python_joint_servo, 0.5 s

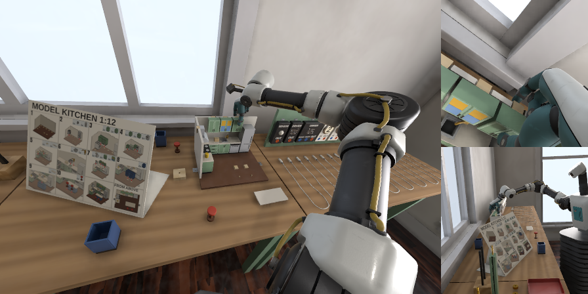R joints 1 113 93 85 -51 47, 515 -604 190, 0 -2 -100, 85 -53 1, 29, tips 15 17 124, 15 77 125, 6 45 64, -10 41 57, -22 41 51. Torso joints 199. Base. Head -45 30. Camera 146 -70 503, 51 -61 -61, -70 -71 13
arm.servo_j([0.023, 1.970, 1.626, 1.481, -0.893, 0.814])
arm.gripper.move(0.029)
arm.move_thumb(0.015, 0.017, 0.124)
arm.move_index(0.015, 0.077, 0.125)
arm.move_middle(0.006, 0.045, 0.064)
arm.move_ring(-0.010, 0.041, 0.057)
arm.move_little(-0.022, 0.041, 0.051)
torso.move(0.199)
base.move(0.000, 0.000, 0.000)
head.move(-0.787, 0.523)

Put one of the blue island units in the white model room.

arm.servo_j([0.026, 2.009, 1.610, 1.533, -0.891, 0.799])
arm.gripper.move(0.031)
arm.move_thumb(0.015, 0.015, 0.124)
arm.move_index(0.015, 0.079, 0.125)
arm.move_middle(0.006, 0.043, 0.073)
arm.move_ring(-0.010, 0.040, 0.063)
arm.move_little(-0.021, 0.039, 0.059)
